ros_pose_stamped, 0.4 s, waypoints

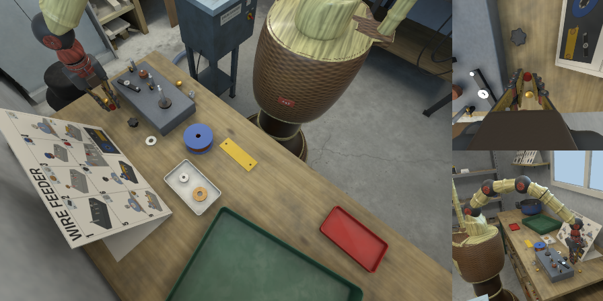R 483 -568 816, -1 0 -100, 95 -32 -1, 19. Camera 748 3 1438, -40 -17 -90, -43 90 2
pose: {position: {x: 0.4833, y: -0.5677, z: 0.8160}, orientation: {x: -0.813, y: -0.582, z: 0.004, w: 0.006}}
gripper: {position: 0.0187}

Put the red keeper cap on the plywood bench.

pose: {position: {x: 0.4857, y: -0.5684, z: 0.7826}, orientation: {x: -0.813, y: -0.582, z: 0.001, w: -0.002}}
gripper: {position: 0.0100}
